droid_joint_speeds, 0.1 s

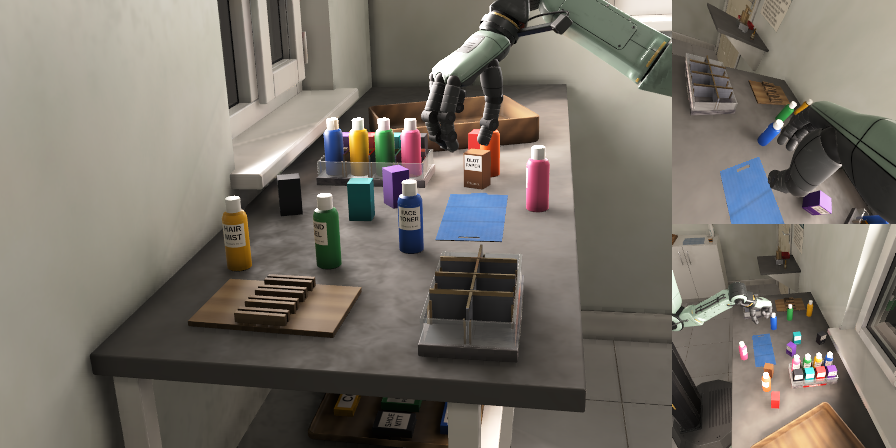R joints 18 -11 133 32 -95 -43, 430 18 159, 4 5 -100, 81 59 6, 46, tips 19 24 148, 31 89 150, 8 89 150, -13 48 79. Torso joints 775. Base. Camera 393 1310 482, 18 -92 -34, -98 -17 -6

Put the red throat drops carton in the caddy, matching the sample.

[0.76, 0.08, -0.05, -0.01, -0.08, -0.04, 0.60, 0.000, 0.000, 0.000, 0.000, 0.000, 0.000, 0.000, 0.000, 0.000, 0.000, 0.000, 0.000, 0.000, 0.000, 0.000, 0.00]
